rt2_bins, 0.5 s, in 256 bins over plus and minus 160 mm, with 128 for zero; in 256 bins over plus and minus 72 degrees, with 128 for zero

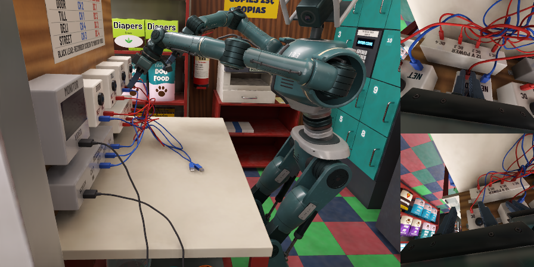R 570 -186 250, 57 -1 -82, 2 100 0, 50. L 695 -32 206, 56 0 -83, 1 100 1, 11. Base. Camera 518 1041 456, -8 -92 -38, -100 7 4

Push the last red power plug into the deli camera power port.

0 128 128 128 128 128 128 140 119 128 128 128 128 128 255 128 128 128
